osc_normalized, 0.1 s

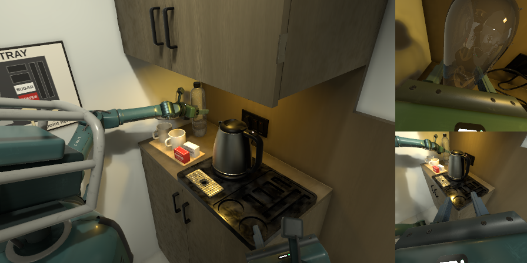R 394 -202 239, 55 77 -33, 83 -46 30, 46. L 699 524 139, 93 19 -32, 20 -98 -1, 66. Base. Camera 125 -399 629, 45 75 -49, 84 -53 -5

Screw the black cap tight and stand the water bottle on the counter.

[0.000, 0.000, 0.000, 0.000, 0.000, 0.000, 0.16, 0.000, 0.000, 0.000, 0.000, 0.000, 0.000, -0.11, 0.000, 0.000, 0.000]
